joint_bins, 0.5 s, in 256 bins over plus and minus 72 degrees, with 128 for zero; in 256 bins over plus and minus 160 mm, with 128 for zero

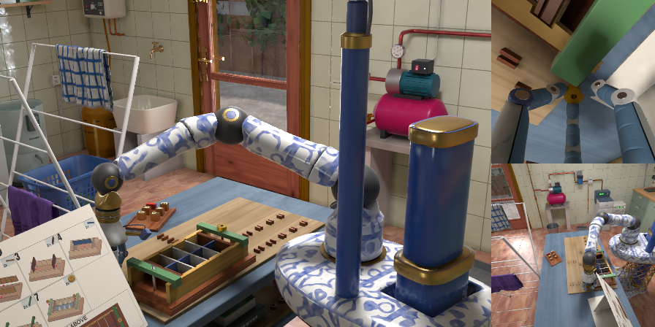R joints -23 66 57 71 -54 66 -30, 420 477 51, 0 9 -100, -35 94 8, 20, tips 0 -18 146, 16 9 146, -16 9 145. Torso joints 507. Base. Camera -812 1000 785, 75 -58 -33, -62 -78 -2

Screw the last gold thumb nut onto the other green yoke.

129 127 129 128 129 129 125 9 128 128 128 128 128 128 128 128 128 128 128 128 128
